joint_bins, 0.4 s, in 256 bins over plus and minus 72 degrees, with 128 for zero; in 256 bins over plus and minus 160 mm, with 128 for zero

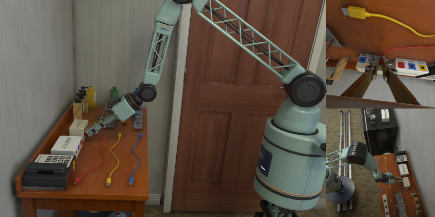R joints 14 53 117 -17 -40 4, 943 -163 53, 77 0 -64, 0 100 0, 14. Torso joints 144. Camera 716 1161 652, -8 -94 -33, -100 6 8

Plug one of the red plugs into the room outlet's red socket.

128 128 128 128 128 128 0 128
